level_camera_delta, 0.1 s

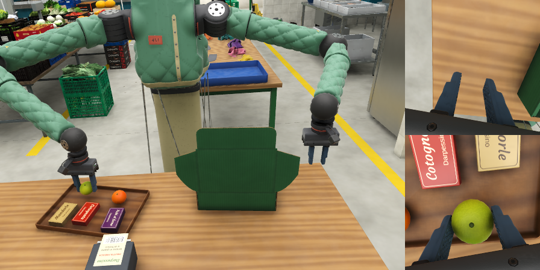R -488 723 945, 0 100 -5, -100 0 9, 52. L 370 632 924, 0 100 0, -100 0 8, 32. Base. Camera 778, -3 48 88, 100 6 0

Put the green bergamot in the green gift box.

R512444501500500500498 L500500501500500500500 B500500500
